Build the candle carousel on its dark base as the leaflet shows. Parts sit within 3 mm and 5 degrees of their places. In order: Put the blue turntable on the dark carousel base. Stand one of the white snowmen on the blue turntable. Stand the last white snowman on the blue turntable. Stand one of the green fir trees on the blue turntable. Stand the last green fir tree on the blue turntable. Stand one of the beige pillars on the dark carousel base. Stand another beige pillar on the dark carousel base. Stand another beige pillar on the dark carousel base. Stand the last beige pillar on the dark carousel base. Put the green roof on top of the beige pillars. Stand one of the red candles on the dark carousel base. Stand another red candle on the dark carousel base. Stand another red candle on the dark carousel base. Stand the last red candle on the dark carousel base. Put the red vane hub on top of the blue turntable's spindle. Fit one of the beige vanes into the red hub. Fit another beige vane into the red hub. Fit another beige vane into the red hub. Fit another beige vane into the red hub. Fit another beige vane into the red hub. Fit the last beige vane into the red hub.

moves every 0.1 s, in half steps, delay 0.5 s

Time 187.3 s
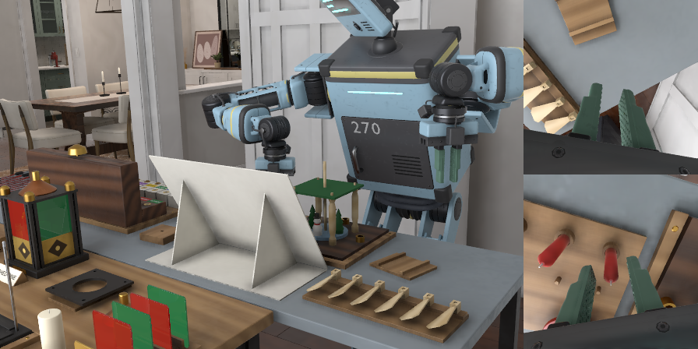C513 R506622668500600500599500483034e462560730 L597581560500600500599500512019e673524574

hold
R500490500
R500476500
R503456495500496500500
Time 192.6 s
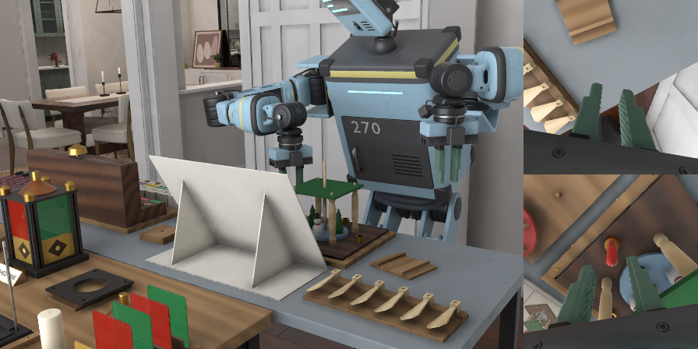C513 R515607643499600500594501533034e465554702 L597581560500600500599500512019e673524574

R451510581503536499500
R464520558503526499500
R480528532500514500500
R492530512500506500500
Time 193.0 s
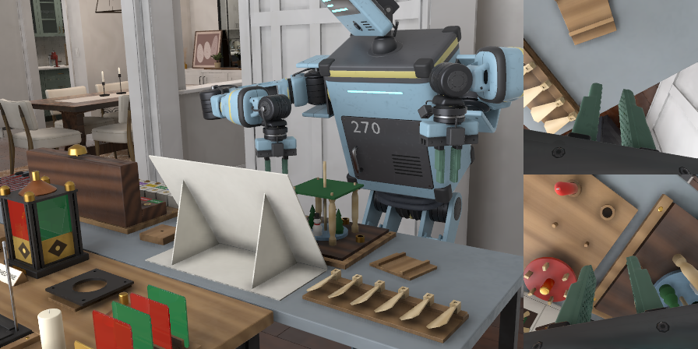C513 R503606664499600499600501504034e461553728 L597581560500600500599500512019e673524574

R499520502
hold
hold
hold
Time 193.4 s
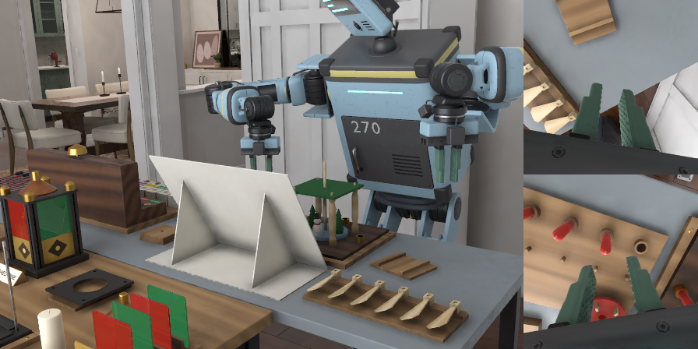C513 R495610677500600500599500484034e463552747 L597581560500600500599500512019e673524574

R500510500
R500520500e500498496
R500534500
R498540499
R500536500
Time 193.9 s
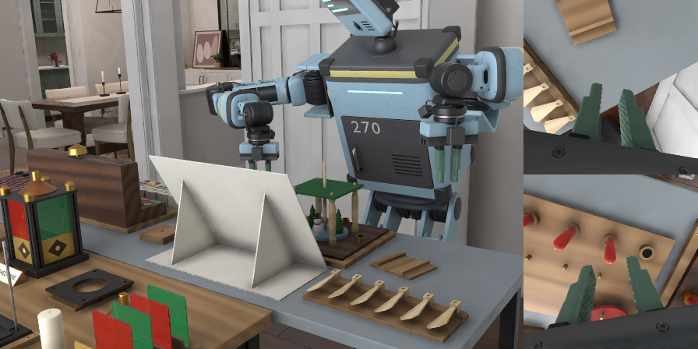C513 R495612677500600500599500483034e463553748 L597581560500600500599500512019e673524574

R500526500
hold
R500504500
R500500500
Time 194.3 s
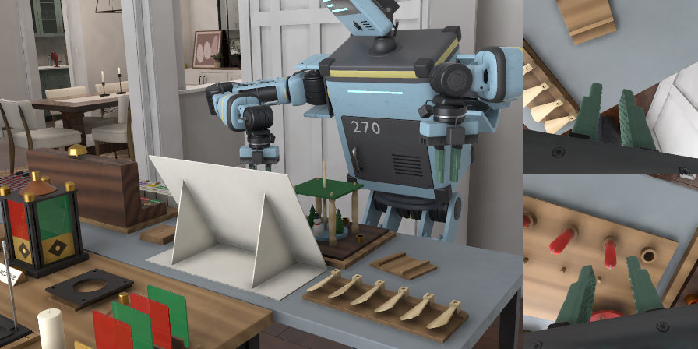C513 R495616677500600500599500483034e463553747 L597581560500600500599500512019e673524574

hold
hold
R500500500500500500466
hold
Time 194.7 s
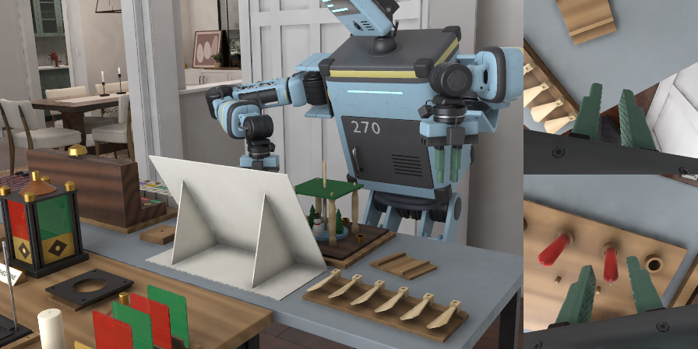C513 R495622677500600500599500483034e463555747 L597581560500600500599500512019e673524574

hold
hold
hold
hold
R500492500
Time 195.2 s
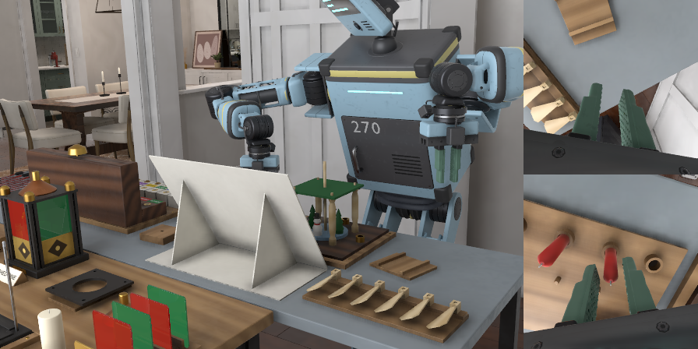C513 R495622677500600500599500483014e463555747 L597581560500600500599500512019e673524574

R500476500
R498458490500504500500
R493442474500512500500
R485436445500524500500
R476442414502540501500
R480452387500550500500e489490392
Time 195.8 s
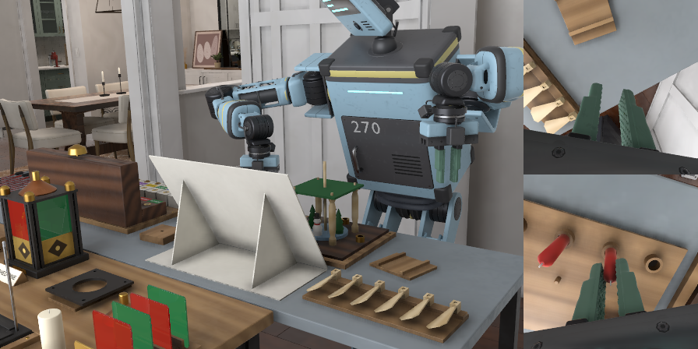C513 R495622677500600500599500483013e463555747 L597581560500600500599500512019e673524574

R493460374500556500500e497490376
R511472369500558500500e508494368
R531486370499556502500
R546494371497556501500
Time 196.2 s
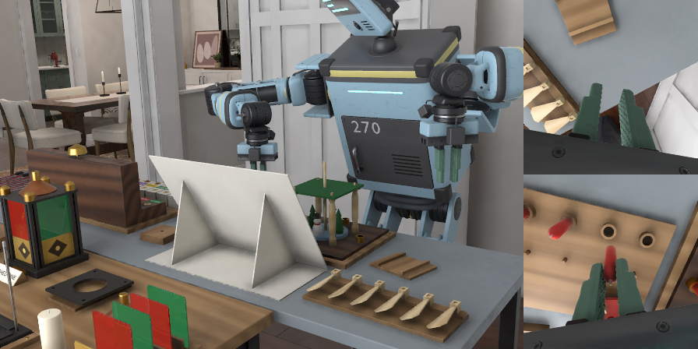C513 R492609669500600500595500470013e461552737 L597581560500600500599500512019e673524574

R558500375497558501500
R572502386497556501500
R587502400497556501500e561500390
R589506419497550501500e561498408
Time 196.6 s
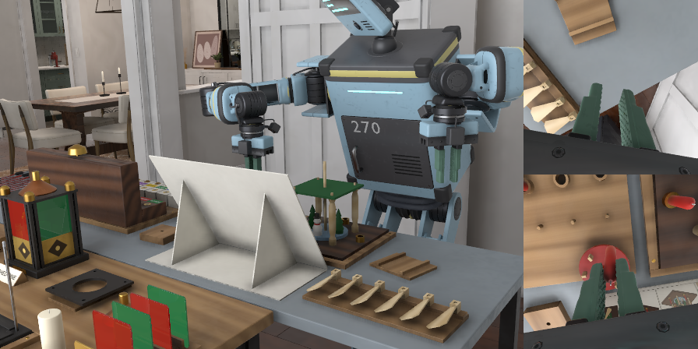C513 R492601642500600501575501433013e463551708 L597581560500600500599500512019e673524574

R580510442498540499500
R558530464498528499500
R529556481500514500500
R510564494500506500500
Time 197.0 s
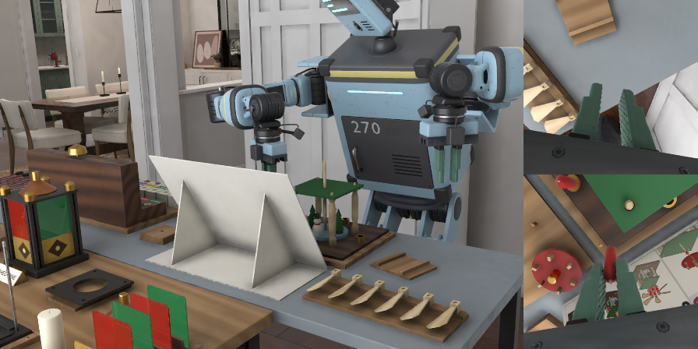C513 R506601616499600501540501408013e474552682 L597581560500600500599500512019e673524574

R503550499
R500530500
R498514499
hold
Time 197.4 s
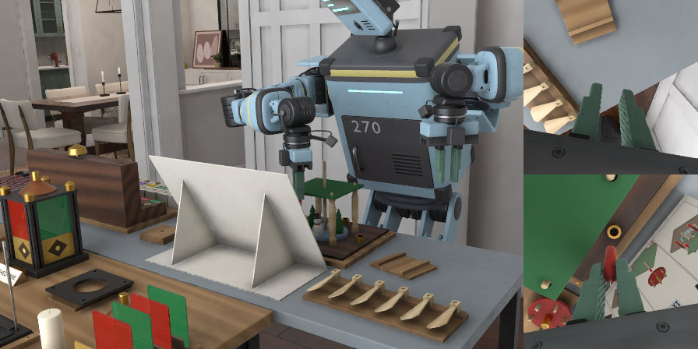C513 R520604605499600500516500401013e482553672 L597581560500600500599500512019e673523574

hold
hold
hold
R499502502
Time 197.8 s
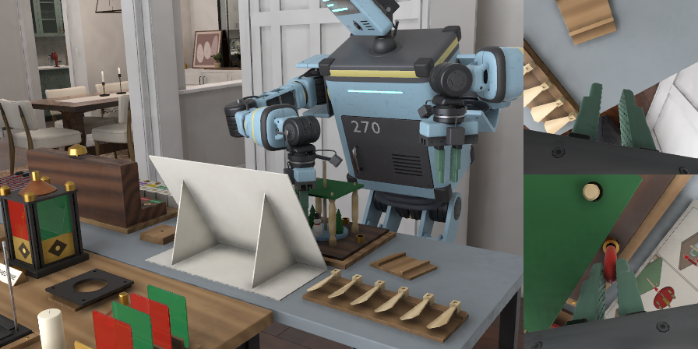C513 R522615604499600500513500401013e484559671 L597581560500600500599500512019e673523574

R499506502
R500510500
R500512500
R500514500
R500516500
R500516500
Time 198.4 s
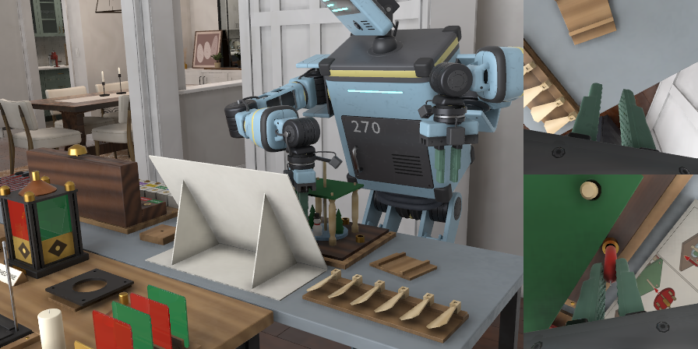C513 R521615604499600500513500401013e484559671 L597581560500600500599500512019e673523574

R500516500
R500516500
R500516500
R500512500e498498499
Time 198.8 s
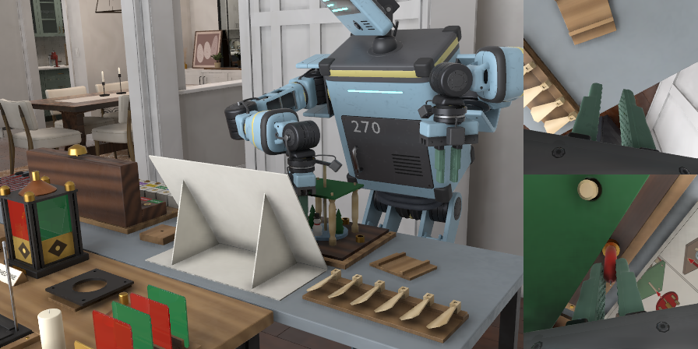C513 R521617604499600500513500401013e484561671 L597581560500600500599500512019e673523574

hold
R500506500
R500500500
R500498500
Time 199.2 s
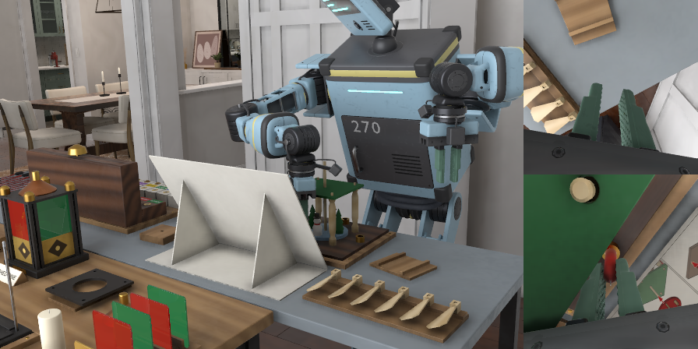C513 R521620604499600500513500401013e485562671 L597581560500600500599500512019e673523574

hold
hold
R500498500500500500510
R500498500500500500509
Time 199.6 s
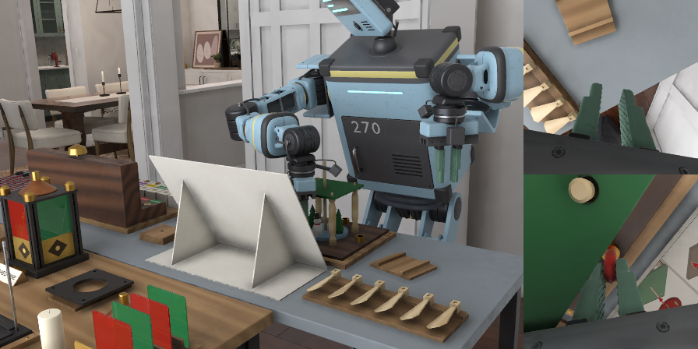C513 R521620604499600500513500401013e484561671 L597581560500600500599500512019e673524574

hold
hold
hold
hold
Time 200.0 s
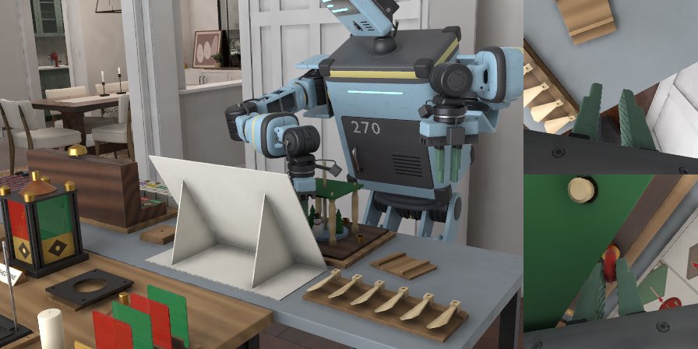C513 R521620604499600500513500401020e484561671 L597581560500600500599500512019e673524574

R500486500
R500468500
R500448500
R502434501
R500424500
R500424500
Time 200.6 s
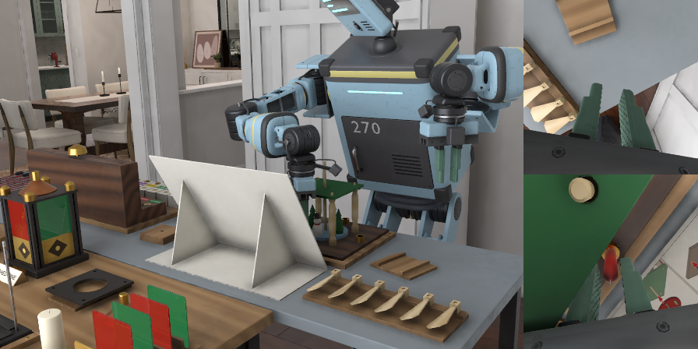C513 R521619604499600500513500401022e484561671 L597581560500600500599500512019e673524574

R500424500e496456498
R501426503500498500500e498456499
R495440515500494500500e491468509
R486462533500486500500e480482522
